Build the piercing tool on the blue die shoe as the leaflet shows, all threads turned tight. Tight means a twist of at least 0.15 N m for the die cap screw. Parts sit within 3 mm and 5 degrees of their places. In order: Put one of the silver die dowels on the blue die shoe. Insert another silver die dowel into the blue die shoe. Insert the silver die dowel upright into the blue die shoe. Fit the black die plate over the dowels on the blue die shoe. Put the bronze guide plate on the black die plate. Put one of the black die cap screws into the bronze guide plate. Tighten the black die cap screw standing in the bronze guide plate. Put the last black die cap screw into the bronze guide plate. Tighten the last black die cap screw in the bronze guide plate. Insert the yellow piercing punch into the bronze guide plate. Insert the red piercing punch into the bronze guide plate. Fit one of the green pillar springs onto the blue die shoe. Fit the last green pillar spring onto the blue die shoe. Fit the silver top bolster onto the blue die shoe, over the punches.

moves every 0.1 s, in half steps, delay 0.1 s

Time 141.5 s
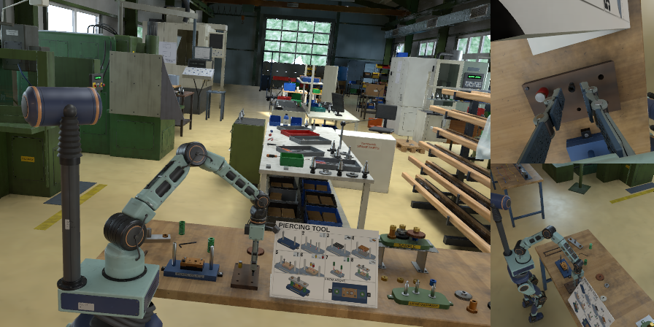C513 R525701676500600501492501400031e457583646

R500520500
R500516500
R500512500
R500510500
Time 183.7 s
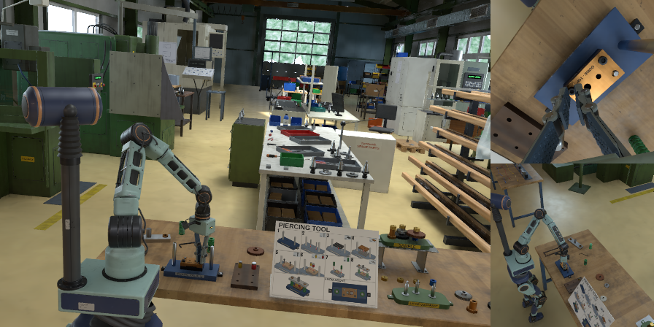C513 R468700676500600503422498562011e405573653

R500498500500542500500
R500498500500532500500
R497498501500516500500
hold
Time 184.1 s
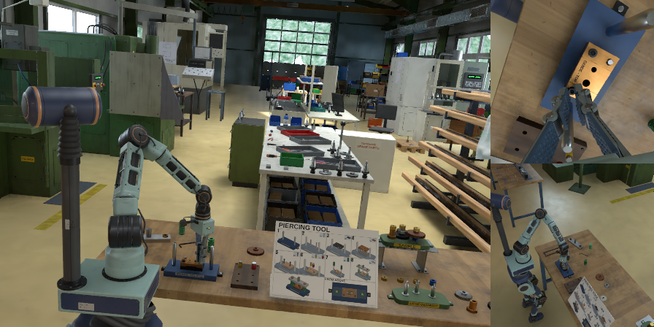C513 R468700676500600503440498580011e402575655

hold
R499498502500502500510
R499498502502500501509
hold
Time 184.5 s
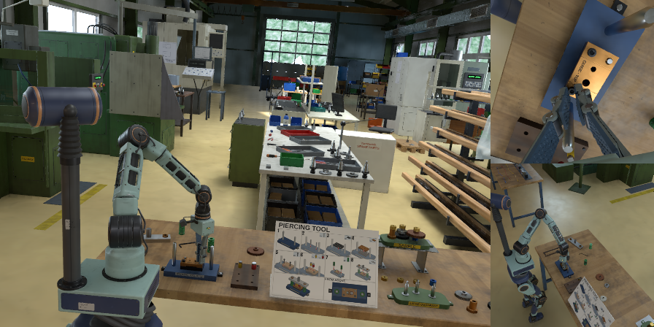C513 R468700676501600503441498580014e401575656

hold
R501496498
R498474499
R500446500
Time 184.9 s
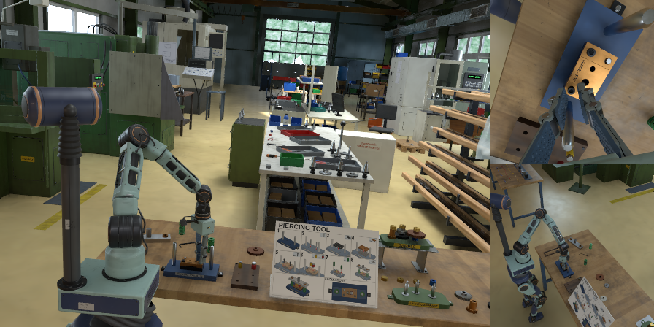C513 R468699676500600503440497580020e402575655

R502418501498496499500
R510406503498488499504
R540416515498466499500
R570434525497446501508
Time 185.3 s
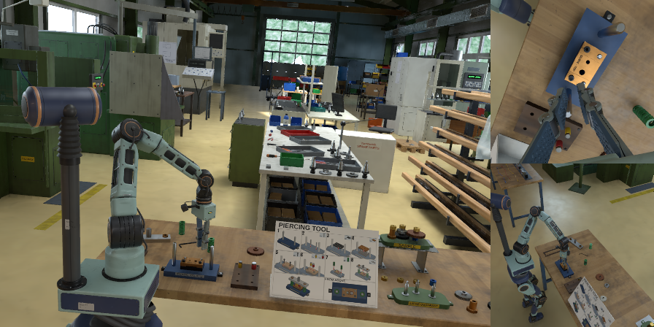C513 R470681677501600503434498576020e398569647

R589468532497436501500
R594492535498432499512
R593512534498430499500
R589528532500428500504
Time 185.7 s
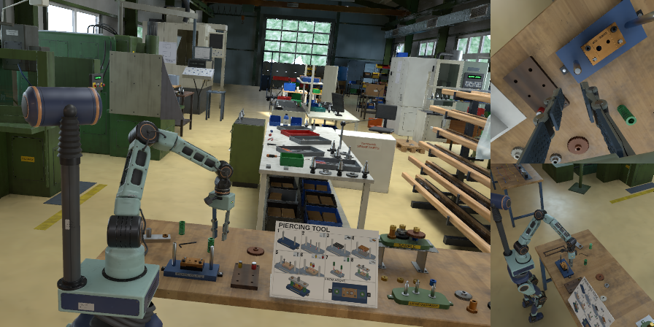C513 R489675684500600502407499536032e412570650

R584544529500428500500e578544536
R575558528501430498500e573548533
R559572524501436498500e566548525
R545580517503444499500e555544520
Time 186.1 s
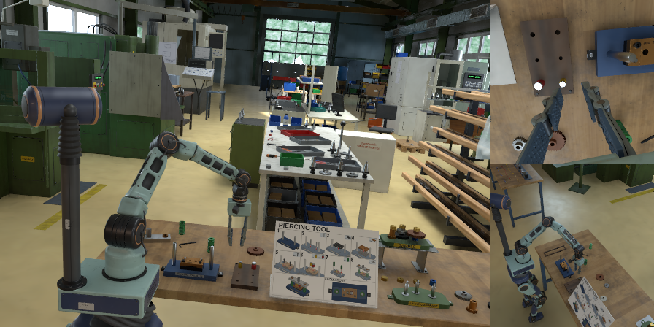C513 R506685691499600501401499484036e430580658

R526570510503458499500
R511552505501474498500
R501528503501488498500
R500510500
